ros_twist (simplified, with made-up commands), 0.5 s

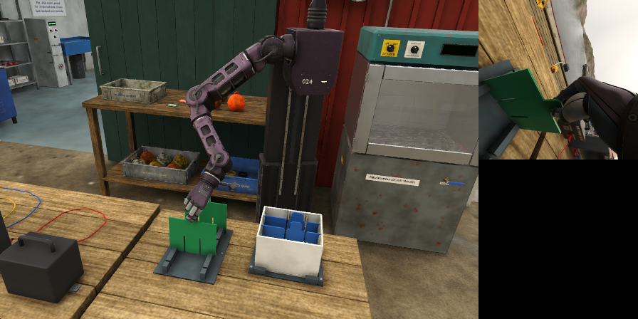R 403 -451 965, -4 -51 -86, 97 -22 8, 0, tips 12 33 104, 21 43 106, 5 44 104, -9 33 52, -17 32 46. Base. Camera 1254 -410 1570, -90 11 -43, 11 99 4

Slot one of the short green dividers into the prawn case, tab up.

twist: {linear: {x: 0.009, y: 0.024, z: 0.178}, angular: {x: 0.01, y: -0.01, z: 0.30}}
gripper: {position: 0.000}
thumb: {thumb_x: 0.000, thumb_y: 0.000, thumb_z: 0.000}
index: {index_x: 0.000, index_y: 0.000, index_z: 0.000}
middle: {middle_x: 0.000, middle_y: 0.000, middle_z: 0.000}
ring: {ring_x: 0.000, ring_y: 0.000, ring_z: 0.000}
little: {little_x: 0.000, little_y: 0.000, little_z: 0.000}
cmd_vel: {linear: {x: 0.000, y: 0.000}, angular: {z: 0.000}}
